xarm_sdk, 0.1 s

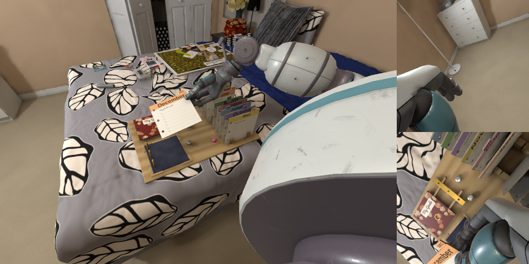R 512 -542 916, 58 78 -23, 4 -31 -95, 0, tips 21 49 153, 34 66 154, 9 67 154. L 788 339 1074, 0 0 -100, -100 0 0, 119, tips 22 14 152, 30 -130 154, 6 -130 154. Base. Head -60 45. Camera 202 -70 1297, 35 -61 -71, -87 -50 0
right.set_servo_cartesian([511.7, -542.3, 915.9, -103.8, -12.2, -33.6])
right.set_gripper_position(0)
right.move_thumb(21.5, 48.6, 152.8)
right.move_index(33.7, 66.3, 154.3)
right.move_middle(9.2, 67.0, 153.7)
left.set_servo_cartesian([788.2, 338.5, 1074.4, -180.0, 0.1, -90.0])
left.set_gripper_position(850)
left.move_thumb(21.5, 13.7, 151.9)
left.move_index(29.9, -129.6, 153.6)
left.move_middle(5.8, -130.1, 154.5)
base.move(0.0, 0.0, 0.0)
head.move(-60.1, 44.9)

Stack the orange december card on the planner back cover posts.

right.set_servo_cartesian([531.2, -510.6, 863.6, -104.5, -3.6, -33.9])
right.move_thumb(23.5, 65.6, 146.6)
right.move_index(31.5, 56.9, 150.6)
right.move_middle(8.2, 59.5, 150.3)
left.set_servo_cartesian([788.5, 338.3, 1074.2, -180.0, 0.0, -90.0])
base.move(-0.1, 0.0, 0.0)
head.move(-59.9, 45.0)
